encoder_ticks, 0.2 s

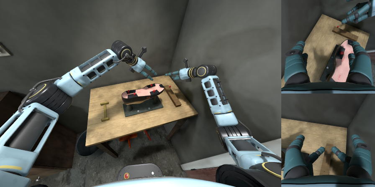R joints 30 33 -7 92 50 -67 75, 652 -294 184, 72 31 -62, 39 -92 -1, 112, tips 19 -67 131, 19 66 131, -19 17 131, -19 -17 131. L joints 80 14 -69 75 -108 65 -85, 610 -76 254, 39 -52 -76, -80 -60 0, 112, tips 19 67 131, 19 -66 131, -19 -66 131, -19 66 131. Torso joints 700. Base. Head -5 49. Camera 132 -8 598, 66 -5 -75, -8 -100 0
2388,2422,1971,3094,2612,1281,2907,112,19,-67,131,19,66,131,-19,17,131,-19,-17,131,2960,2203,1260,2903,819,2783,1083,112,19,67,131,19,-66,131,-19,-66,131,-19,66,131,700,0,0,2048,1995,2601

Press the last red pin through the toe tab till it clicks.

2378,2370,1945,2980,2535,1402,2899,111,19,-66,132,19,66,131,-19,17,131,-19,-17,131,2959,2202,1260,2901,819,2782,1082,112,19,66,131,19,-66,131,-19,-66,131,-19,66,131,700,0,0,2048,1995,2601
